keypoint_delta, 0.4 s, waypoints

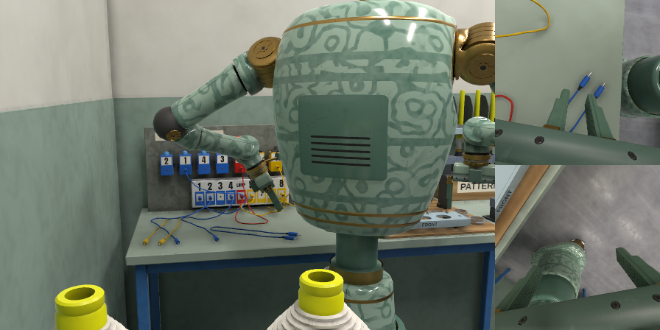R 634 337 1250, 0 100 0, 89 0 -45, 110. L 95 371 1418, 49 87 4, 4 2 -100, 24. Base. Camera 470, 0 17 99, 100 1 0

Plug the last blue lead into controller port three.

R500499500 L540554514475499454512500448
